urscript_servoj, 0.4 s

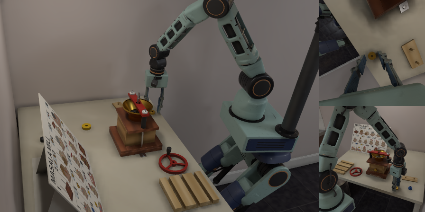R joints -1 31 -36 120 30 38 -146, 388 -202 32, 0 0 -100, 100 0 0, 45. Torso joints 304. Camera 648 1057 783, -19 -85 -50, -98 16 11
servoj([-0.0174, 0.5487, -0.6298, 2.0982, 0.5275, 0.6571, -2.5457])
rq_move(172)
set_torso([0.304])

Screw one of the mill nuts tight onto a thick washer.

servoj([-0.0016, 0.5621, -0.6110, 2.1035, 0.5442, 0.6343, -2.5609])
